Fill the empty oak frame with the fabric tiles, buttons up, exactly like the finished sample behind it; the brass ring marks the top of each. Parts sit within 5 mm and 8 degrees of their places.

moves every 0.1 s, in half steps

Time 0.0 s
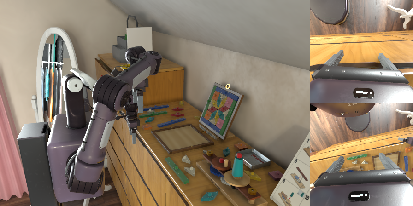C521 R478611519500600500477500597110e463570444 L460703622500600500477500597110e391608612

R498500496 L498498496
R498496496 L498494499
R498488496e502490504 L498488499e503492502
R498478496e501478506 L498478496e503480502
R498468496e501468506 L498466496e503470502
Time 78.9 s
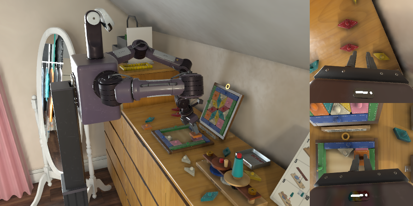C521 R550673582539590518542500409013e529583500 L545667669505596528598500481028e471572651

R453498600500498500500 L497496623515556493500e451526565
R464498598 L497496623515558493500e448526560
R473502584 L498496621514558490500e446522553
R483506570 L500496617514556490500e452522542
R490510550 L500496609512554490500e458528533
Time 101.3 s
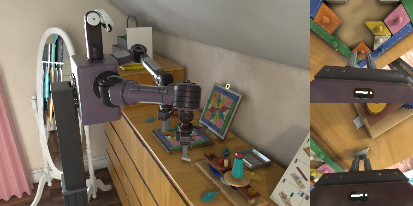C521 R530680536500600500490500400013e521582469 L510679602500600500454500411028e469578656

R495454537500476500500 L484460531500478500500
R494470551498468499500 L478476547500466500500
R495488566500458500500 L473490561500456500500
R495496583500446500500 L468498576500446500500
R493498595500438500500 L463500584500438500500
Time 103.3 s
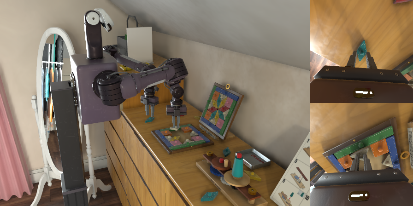C521 R525678608500600500600500502013e517577540 L486680656500600500580500440028e422583681

hold
hold
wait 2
R498500493 L500498494
R499500491
hold
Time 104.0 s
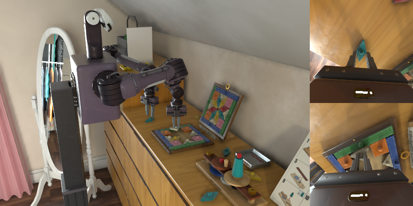C521 R525678608500600500600500501013e517577540 L486679655500600500580500440028e423583681

hold
hold
hold
R497500497 L497500497
R498502495501502498500 L496506494
R498504495 L496508494
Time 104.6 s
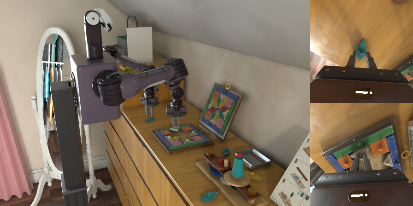C521 R525679608500600500600500501013e518578540 L486681655500600500580500440028e423584681

R497506497 L498508495
R497508497 L500508496
R498508499 L499510497
R497506501 L499510497
R497506501 L497508497
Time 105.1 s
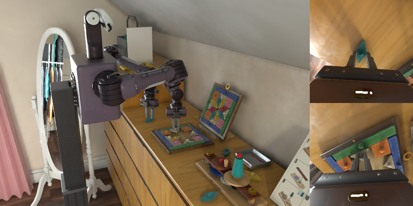C521 R525681608500600500600500501013e517579541 L486684655500600500580500440028e424585681

R498506499 L497506497
R497504497 L499504497
R497502497
hold
hold
R499500497502500501515 L498498499501500498472
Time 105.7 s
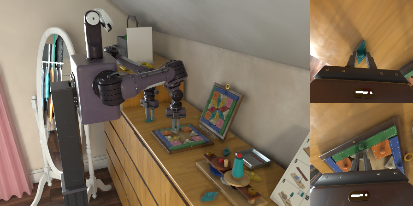C521 R525682609501600500600499501013e517580541 L486685655500600500580500440028e424585681

hold
L497498497
hold
hold
hold
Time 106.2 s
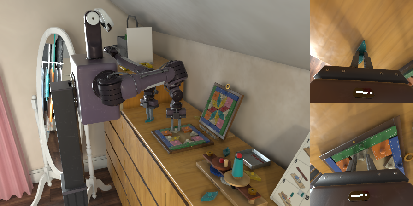C521 R525682609500600501600500501028e517580541 L486684655500600500580500440013e423585681

R498496495 L500496496
R496486494 L500484496
R495478490500502500500 L502470490
R490476475500510500500 L508454479
R483480460500516500500 L513450464
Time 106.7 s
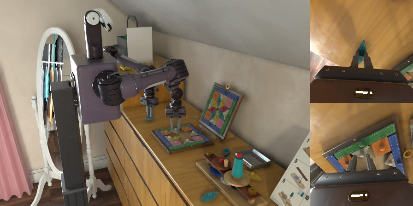C521 R524679607500600501600500497028e519578538 L487679653501600500580499440013e423583681

R479488441500524500500 L522466446501502503500e548480490
R475496425500532500500e524494441 L531484433501506503500e570484483
R471500406500540500500e525496426 L541494417500514500500e584492474
R468500395500548500500 L547498402500522500500e597482461
R469500386499552502500 L549498395500532500500e605474447
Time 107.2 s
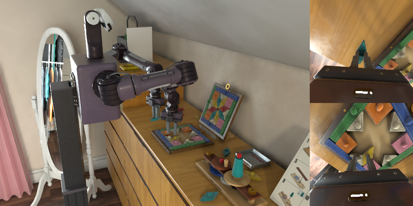C521 R517678585501600501593499464028e526576518 L497674634500600501574501432013e443579675

R474500380499554502500 L553498392500542500500e601482439
R478500379499554502500 L552498389499550497500e596496429
R486498382499554502500 L550498393499556497500e588498424
R492500382497554501500 L546500404500554500500
R498500384498556499500 L537502416500548500500
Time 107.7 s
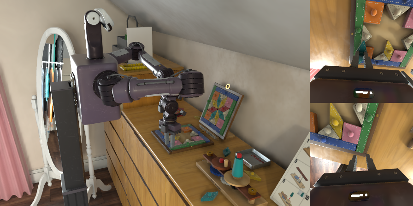C521 R513678551500600501563500422028e527578486 L512674605500600501534501406013e468576656

R505500387500556500500 L531504435498540499500
R512500387500554500500 L522508451498530499500
R517500389497554501500e436506389 L514514469501520498500
R523498391497554501500e427508398 L506516483501512498500
R531498394500554500500e417516408 L500512494
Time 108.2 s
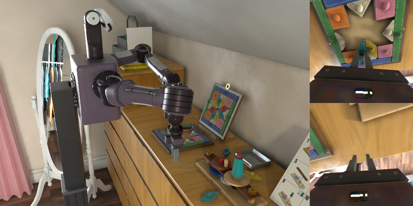C521 R517678523500600501519501402028e510581452 L519677592500600501509501400013e477577645

R538500392500556500500 L497508501
R543500394498554499500 L497504503
R549500395497554501500
R557500397497554501500
R560498401498552499500
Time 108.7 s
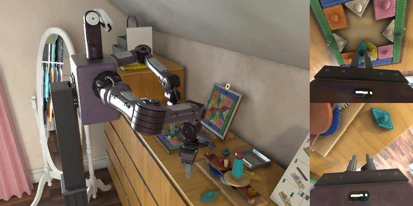C521 R532678490499600501461501408028e489587435 L519679592500600501508501400013e477578645

R558498411498548499500
R552500423498542499500
R546500440499532497500
R536502456501524498500
R524504470500518500500
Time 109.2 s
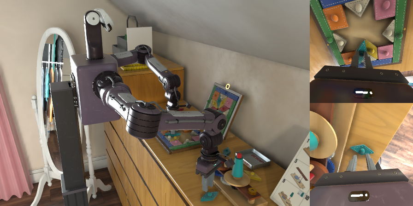C521 R547679471500600501431501428028e486588434 L519679592500600501508501400013e477578645

R513506483498510499500
R504504495
R500502500
hold
hold
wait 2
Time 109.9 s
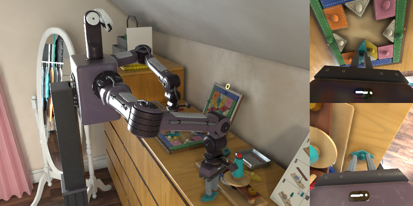C521 R549681468500600501428500431028e488588434 L519679592500600501508501400013e477578645

hold
R496498505 L497498503
R495496507 L496500505
L496500505
hold
hold
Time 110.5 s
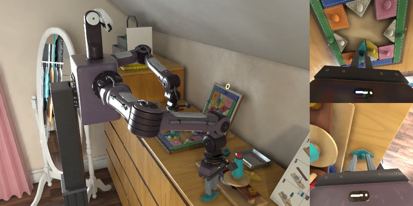C521 R549680469500600501428500431028e488588434 L519679593500600501508501400013e477578645

hold
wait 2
R495500502 L497498503498502499500
R490502503500502500500 L495500502
R489506502 L496502500498502499500
R491506501 L496506500
